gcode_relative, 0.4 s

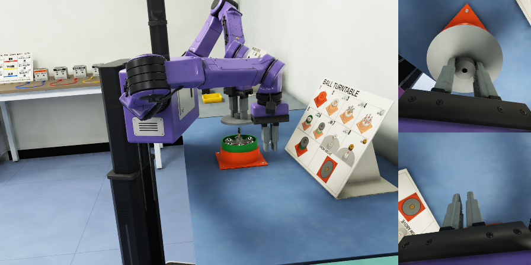R 442 -262 1012, 0 -1 -100, -95 -31 0, 12. L 312 19 1029, 0 1 -100, 83 -56 -1, 35. Base. Camera 533 -1302 1385, -26 92 -30, 97 25 -7

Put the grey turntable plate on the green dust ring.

T2 G91 G1 X-0.9 Y-1.7 Z-6.2 A0.0 B0.0 C0.0 S24.7
